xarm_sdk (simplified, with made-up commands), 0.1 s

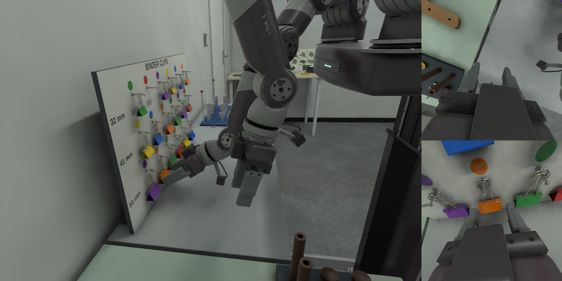R 563 91 57, 85 0 -53, 0 -100 0, 63. L 338 262 131, 26 6 -96, 26 -97 0, 53. Base. Camera 310 678 425, 19 -90 -39, -98 -19 -5
right.set_servo_cartesian([563.4, 91.4, 56.6, 179.7, -57.9, 0.4])
right.set_gripper_position(573)
left.set_servo_cartesian([338.4, 261.5, 131.4, 179.8, -15.3, 15.0])
left.set_gripper_position(475)
base.move(0.0, 0.0, 0.0)

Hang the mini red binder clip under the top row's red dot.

right.set_servo_cartesian([551.0, 90.8, 57.8, 179.6, -57.8, 1.3])
